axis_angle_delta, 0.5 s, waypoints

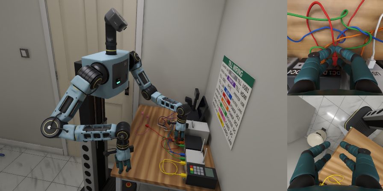R 295 -315 98, 0 0 -100, -68 73 0, 22, tips 18 -19 131, 19 19 131, -19 19 131, -19 -19 131. L 499 114 49, -1 1 -100, -24 97 1, 0, tips 18 6 131, 19 -4 131, -19 -12 130, -19 11 131. Base. Camera 593 -903 798, -31 86 -41, 93 36 6

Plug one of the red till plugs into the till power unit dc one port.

right position: 0.0 0.0 0.0; gripper: 2.3; thumb: 0.0 -0.1 0.0; index: 0.0 0.1 0.0; middle: 0.0 0.0 0.0; ring: 0.0 -0.1 0.0
left position: 1.2 0.3 0.1; rotation: -0.09 -0.99 -0.15 0.2; thumb: 0.0 -2.9 -2.1; index: 0.0 3.9 -3.5; middle: 0.0 3.9 -3.0; ring: 0.0 -4.1 -3.1
